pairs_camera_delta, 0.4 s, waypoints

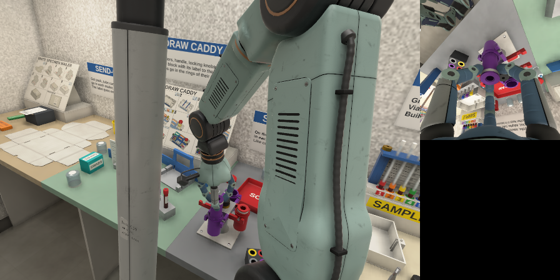R 21 174 673, 9 86 50, 7 -51 86, 29, tips 0 -22 146, 20 11 146, -20 11 146. Base. Camera 1474, 8 -89 -44

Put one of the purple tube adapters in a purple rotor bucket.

position x=-3 y=+31 z=+15 rotation rx=+0.7 ry=-0.1 rz=+0.2 grip=-15 thumb thumb_x=+1 thumb_y=+11 thumb_z=-5 index index_x=-13 index_y=-10 index_z=-7 middle middle_x=+11 middle_y=-6 middle_z=-5 | base forward=+0 left=+0 turn_left=+0.0
